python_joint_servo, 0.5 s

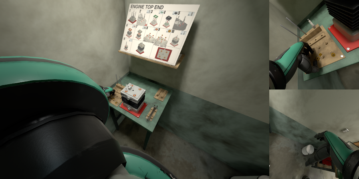R joints 18 73 28 112 78 -103 14, 378 -440 493, 0 0 -100, 100 0 0, 96, tips 15 -12 123, 21 106 124, 4 106 125, -13 107 122, -28 104 102. L joints -50 58 22 93 60 -23 8, 294 563 23, 1 1 -100, -97 -24 -1, 18, tips 16 -24 106, 17 -71 107, 6 -43 74, -10 -40 65, -21 -39 59. Torso joints 406. Base. Head 43 45. Camera 64 56 641, 51 48 -71, 68 -73 -1
right.servo_j([0.309, 1.271, 0.493, 1.962, 1.355, -1.796, 0.243])
right.gripper.move(0.096)
right.move_thumb(0.015, -0.012, 0.123)
right.move_index(0.021, 0.106, 0.124)
right.move_middle(0.004, 0.106, 0.125)
right.move_ring(-0.013, 0.107, 0.122)
right.move_little(-0.028, 0.104, 0.102)
left.servo_j([-0.866, 1.014, 0.379, 1.616, 1.042, -0.401, 0.134])
left.gripper.move(0.018)
left.move_thumb(0.016, -0.024, 0.106)
left.move_index(0.017, -0.071, 0.107)
left.move_middle(0.006, -0.043, 0.074)
left.move_ring(-0.010, -0.040, 0.065)
left.move_little(-0.021, -0.039, 0.059)
torso.move(0.406)
base.move(0.000, 0.000, 0.000)
head.move(0.751, 0.784)

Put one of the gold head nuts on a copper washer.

left.servo_j([-0.832, 1.012, 0.334, 1.586, 1.043, -0.379, 0.126])
left.gripper.move(0.012)
left.move_thumb(0.017, -0.027, 0.107)
left.move_index(0.018, -0.065, 0.108)
left.move_middle(0.007, -0.043, 0.074)
left.move_little(-0.021, -0.039, 0.060)
